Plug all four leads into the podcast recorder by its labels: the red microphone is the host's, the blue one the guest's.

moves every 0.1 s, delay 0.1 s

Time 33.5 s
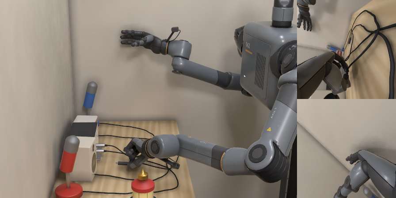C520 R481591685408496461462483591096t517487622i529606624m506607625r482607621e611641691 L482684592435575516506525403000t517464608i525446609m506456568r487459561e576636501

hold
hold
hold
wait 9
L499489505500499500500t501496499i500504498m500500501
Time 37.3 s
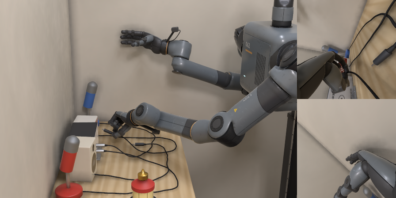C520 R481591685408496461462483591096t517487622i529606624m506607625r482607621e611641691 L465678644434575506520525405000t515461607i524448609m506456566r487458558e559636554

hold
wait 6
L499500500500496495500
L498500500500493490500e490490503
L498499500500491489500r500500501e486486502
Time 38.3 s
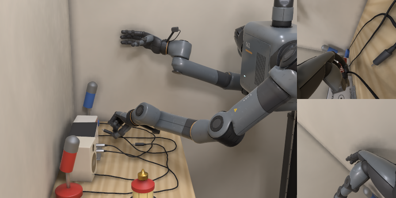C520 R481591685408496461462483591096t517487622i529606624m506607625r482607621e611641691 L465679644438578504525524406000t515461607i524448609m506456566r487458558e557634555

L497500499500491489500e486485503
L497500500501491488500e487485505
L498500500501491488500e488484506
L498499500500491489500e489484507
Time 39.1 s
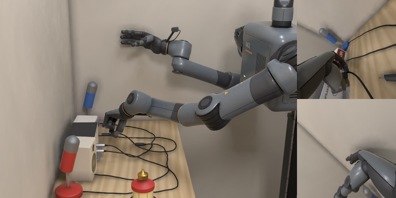C520 R481591685408496461462483591096t517487622i529606624m506607625r482607621e611641691 L464680644464593492552513415000t515461607i524448609m506456566r487458559e549623559

hold
L498499500
L496499500e497494502
L495499500e495492501
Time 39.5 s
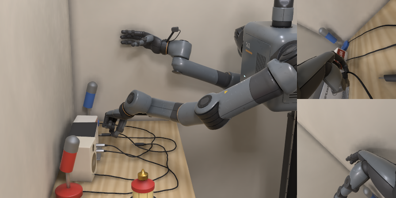C520 R481591685408496461462483591096t517487622i529606624m506607625r482607621e611641691 L463679644464593492552513415000t515461607i524447609m506456566r487458559e548622559

L495499499500499500500e496493501
L496499499e496494501
L497499499500501501500e497495499
L497500499500504506500e497499492
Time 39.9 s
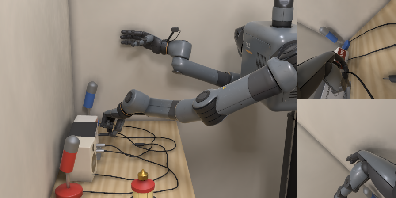C520 R481591685408496461462483591096t517487622i529606624m506607625r482607621e611641691 L462679644464593492552513416000t515462607i524448609m506456566r487458559e547620560

L498500499500507511500m500500501r500501501e497502486
L499500499499509513500e498503485
L499500499499509513500m500500502e499503488
L496500498500505508500t503495498r500500501
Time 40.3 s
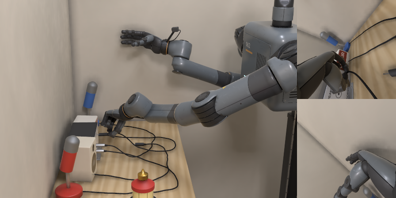C520 R481591685408496461462483591096t517487622i529606624m506607625r482607621e611641691 L461679644450586496540519411000t515462607i524447610m506456567r487459560e546620554

L493500498500502503500t503494498i500506496e497496500
L491501498t503493498i500507496e496493503
L489501497t502495499i500505497m500500499e497493504
L489502496e497493505
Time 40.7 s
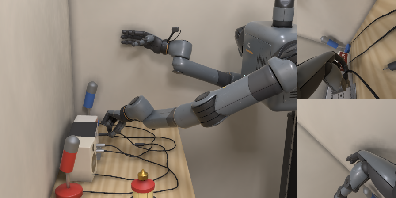C520 R481591685408496461462483591096t517487622i529606624m506607625r482607621e611641691 L460679644445584498536521409000t516463607i524447610m506456569r487459561e545619554

L489501495m500500501e497493504
L493501497e498495501
L498500498e497497497
L500500499t500493498i499507495e497496496
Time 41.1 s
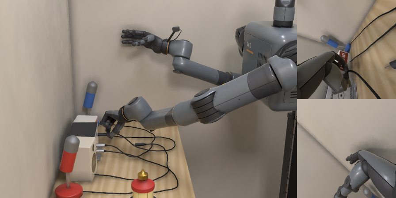C520 R482591685408496461462483591096t517487622i529606624m506607625r482607621e611641691 L459679644445584498536521409000t518464607i524446611m506456569r487459561e544617554

L502500500e497496497
Lt501492497i500509494m500500499r500500499
hold
Lt502491497i499510494m500500497r500500498
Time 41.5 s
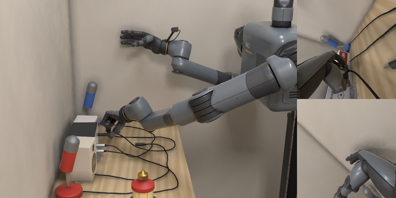C520 R481591685408496461462483591096t517487622i529606624m506607625r482607621e611641691 L459679644445584497537521409000t517463607i524446611m506456569r487459560e543616553

L500499500t501494498i499507496m500500497r500499498
Lm500500497r500499498
Li499508495m500500497r500499498
L500499500t501495497i499506495m500500499r500500499
Lt501500499i500501497m500500504r500501503
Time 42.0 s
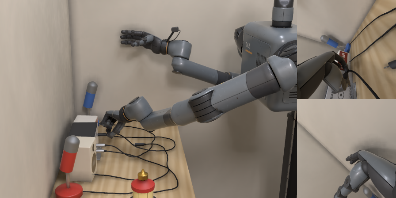C520 R481591685408496461462483591096t517487622i529606624m506607625r482607621e611641691 L460679644445584497537521409000t517462608i524446611m506456564r486457557e543616553

Lt501505500i501494498m500499507r500503507
Lt501507500i501492498m500499508r500502508
Lt501507500i501492499m500500506
Lt500504500i500496500m500501504r500500503
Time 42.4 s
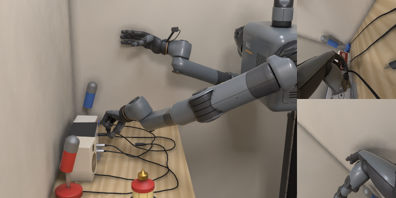C520 R481591685408496461462483591096t517487622i529606624m506607625r482607621e611641691 L459679644445584498536521409003t517467607i525440608m506455572r487460565e543616553

Lt500501500
hold
L503495500t500501500i500499500
L509485500
L518481500500501501500
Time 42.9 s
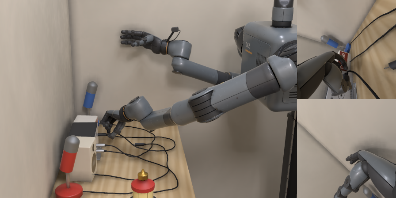C520 R481591685408496461462483591096t517487622i529606624m506607625r482607621e611641691 L461677644445584498536521409006t517470607i525437609m506456575r487460566e542615551

L529485499500502502500
L540494498500503503500
L548503497500505505500e508514472
L552510497499506506500
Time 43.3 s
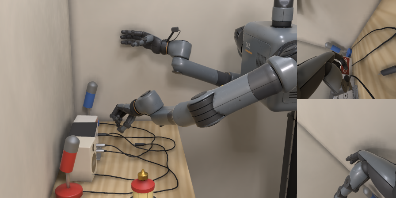C520 R481591685408496461462483591096t517487622i529606624m506607625r482607621e611641691 L475672643442581500532523408007t517470607i525437609m506456575r487460566e543618538

L553512497499506505500
L546510498500505504500
L535507498500504503500
L521505499499503502500e504505493
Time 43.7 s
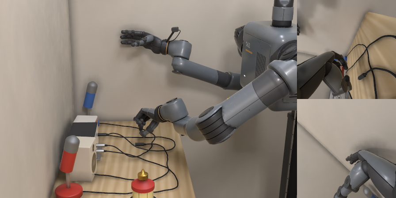C520 R481591685408496461462483591096t517487622i529606624m506607625r482607621e611641691 L493675642437577504524525406007t517470607i525437609m506456575r487460566e548625532

Le500500498
L501501500
hold
hold
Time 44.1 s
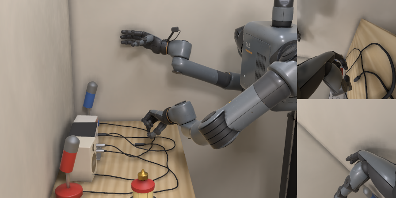C520 R481591685408496461462483591096t517487622i529606624m506607625r482607621e611641691 L499677642435576505521524405007t517470607i525437609m506456575r487460566e549626530

hold
hold
hold
L497510500
L495519499
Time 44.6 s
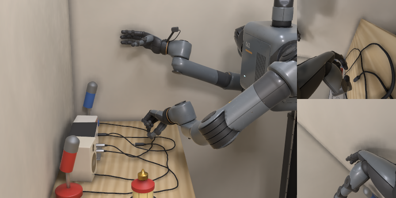C520 R481591685408496461462483591096t517487622i529606624m506607625r482607621e611641691 L498678642435576505521524405007t517470607i525437609m506456575r487460566e549627530

L495522499
L496521500e507509506
L497518500e505507505
L500513500e505506503
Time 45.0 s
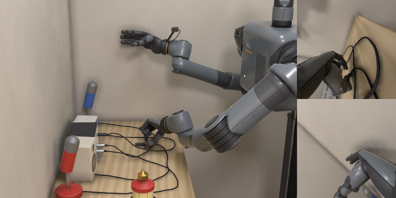C520 R481591685408496461462483591096t517487622i529606624m506607625r482607621e611641691 L496687642435576505521524405007t517470607i525437609m506456575r487460566e552631533

L501507500e504504501
L500503499e502501500
Le501501499
Lt502497501i500502500
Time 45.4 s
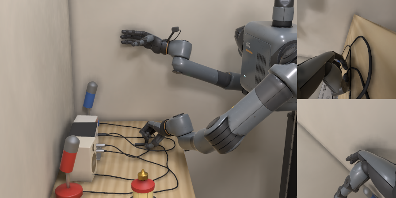C520 R481591685408496461462483591096t517487622i529606624m506607625r482607621e611641691 L497688642435576505520524405007t516470607i525437609m506456575r487460566e553631533

Lt501495501i499504501
hold
Li499505500
Li500506500
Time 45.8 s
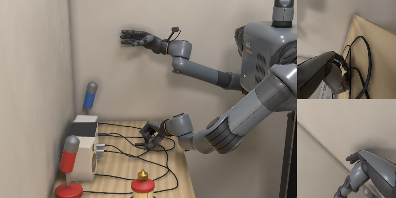C520 R481591684408496461462483591096t517487622i529606624m506607625r482607621e611641691 L497688642435576505520524405002t516467608i525441609m506456575r487460566e553631533

Lt501497500
Li499505500
Lt501496500i499506500
Lt501496499
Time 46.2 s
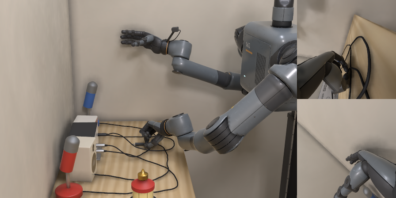C520 R481591685408496461462483591096t517487622i529606624m506607625r482607621e611641691 L497688642435576506520525405000t516464608i525446609m506456575r487460566e553631533

Lt501495499i500505499
Lt501497498i500503498
Lt502495497i500505497m500500497r500500497
hold
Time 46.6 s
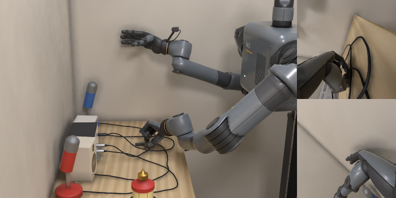C520 R481591685408496461462483591096t517487622i529606624m506607625r482607621e611641691 L497688642435576506520525405000t517463608i525446609m506456574r487460566e553632533

L499499498t501495498m500500497r500500497
L499495498m500500497r500500497
L499489499t501496498m500500497r500500497
L500485500t501497498i499504498m500500497
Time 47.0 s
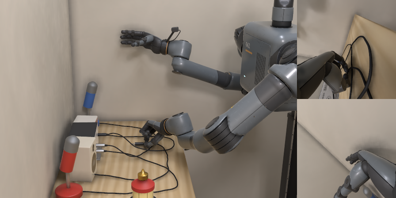C520 R481591685408496461462483591096t517487622i529606624m506607625r482607621e611641691 L496686642435576505521524405000t516463608i524447610m506456570r487460562e552630532

L500489500r500499499
hold
hold
hold
L496489498t502494498i500505497
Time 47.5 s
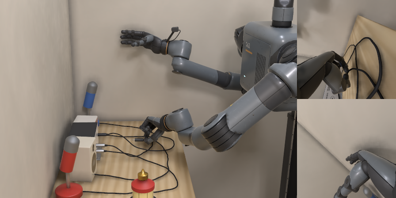C520 R481591685408496461462483591096t517487622i529606624m506607625r482607621e611641691 L496683642435576505521524405000t516464608i524447610m506456568r487459561e551629532

L491479495t502494497i500506496m500499498r500499498
L479479490m500500497e487481492
L467485486500499499500r500499497e488481493
L460493483m500500497e490485496
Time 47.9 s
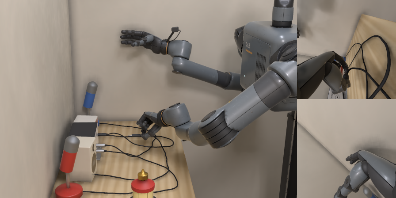C520 R481591685408496461462483591096t517487622i529606624m506607625r482607621e611641691 L490676639435576505521524405000t516464608i524447610m506456566r487458559e546622529

L459499484501500499500e493490500
L463503487
L469505491500500499500
L477506495t502493497m500499499r500499499
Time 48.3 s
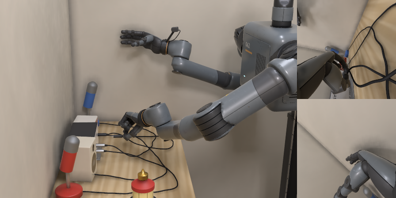C520 R481591685408496461462483591096t517487622i529606624m506607625r482607621e611641691 L473676633437577505522524405000t516464608i524447610m506456564r487458557e544619530

L482506498t502494497
L490504499
hold
hold
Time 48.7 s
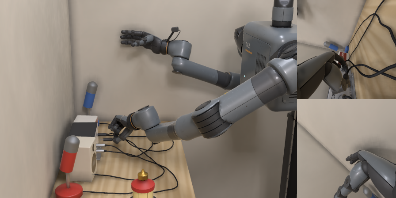C520 R481591685408496461462483591096t517487622i529606624m506607625r482607621e611641691 L466678632437578505522524405000t516464608i524447610m506455563r486457557e544619533

L501500500
hold
hold
hold
L496501500500500501500
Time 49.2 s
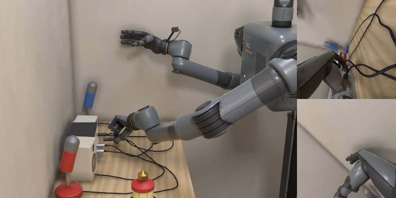C520 R481591685408496461462483591096t517487622i529606624m506607625r482607621e611641691 L467678632437577505522524405000t516464608i524447610m506455563r486457557e544620533

L492501499
L491500499500501501500
L492499500
L493500500
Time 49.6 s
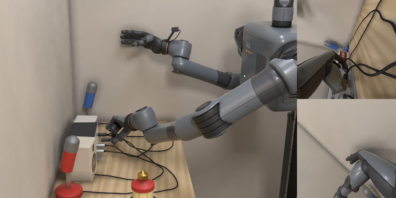C520 R481591685408496461462483591096t517487622i529606624m506607625r482607621e611641691 L463679632436577505521524405000t516464608i524447610m506455563r486457557e544620535

L494500500
L493500498
L492500498t501492497i499507496
L491501498t501491496i499508495
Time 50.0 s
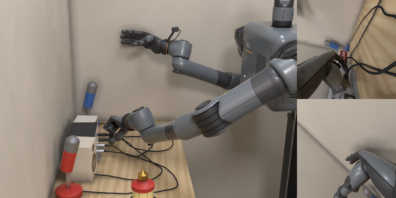C520 R481591685408496461462483591096t517487622i529606624m506607625r482607621e611641691 L461679632436577506520524405000t517464608i524447609m506455563r486457557e544620537

L490501498t501490496i499509495
L489501496t501489495i499510494
L489502496t502488494i499511493
L494502497t502487494
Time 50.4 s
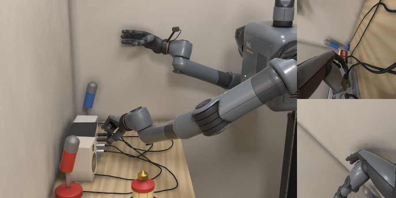C520 R482591685408496461462483591096t517487622i529606624m506607625r482607621e611641691 L460679632436577506520524405000t517464608i524447609m506455563r486457557e544620538

L498501498
L501501499
L502501500
L502501500
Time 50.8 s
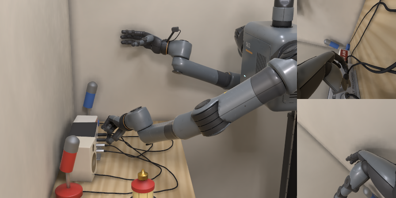C520 R481591685408496461462483591096t517487622i529606624m506607625r482607621e611641691 L460679632436576506521524405000t517464608i524447610m506455563r486457557e544620537

hold
hold
hold
Lt502491495i499508495
Lt501497499i500503499
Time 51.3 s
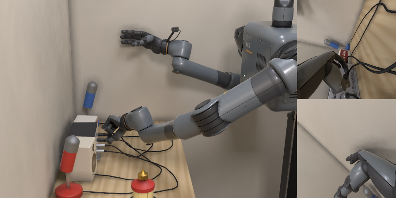C520 R481591685408496461462483591096t517487622i529606624m506607625r482607621e611641691 L460678632436576505521524405000t516464608i524448609m506455563r486457557e544620537

Lt500501500i500499500
Lt500502500
Lt500503500i500497500
Lt500503500i500497500
Lt501505500i501493500m500501502r500501501
Li501493500m500501506r500501505
